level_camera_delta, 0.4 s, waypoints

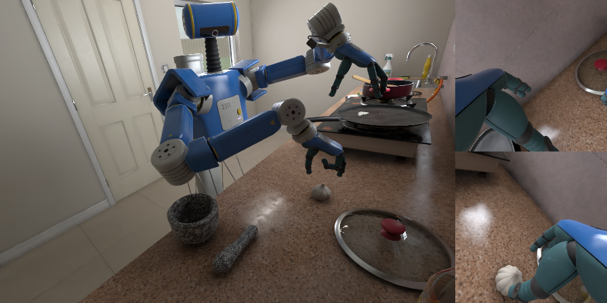R 251 337 529, 4 99 13, 94 0 -34, 45, tips 15 6 125, 15 88 125, 6 44 74. L 355 133 613, 0 100 0, -77 0 64, 96, tips 15 12 123, 21 -106 124, 4 -106 125. Camera 429, -5 41 91, 99 11 0

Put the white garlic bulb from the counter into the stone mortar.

R500569500500500500499t500500500i500500500m500500500 L500500500
